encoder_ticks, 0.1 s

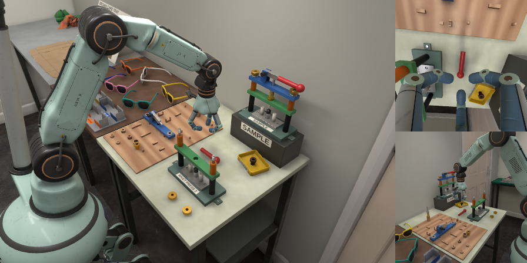R joints 9 16 99 2 54 14, 464 -77 126, 1 -1 -100, 91 -41 1, 31, tips 0 -24 133, 21 12 133, -20 12 133. Torso joints 192. Base. Camera -127 -754 813, 50 61 -61, 78 -63 0
2153,2233,3170,2065,2666,2212,31,0,-24,133,21,12,133,-20,12,133,192,0,0,2048

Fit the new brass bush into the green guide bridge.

2079,2200,3221,2047,2649,2454,31,0,-24,133,21,12,133,-21,12,133,192,0,0,2048
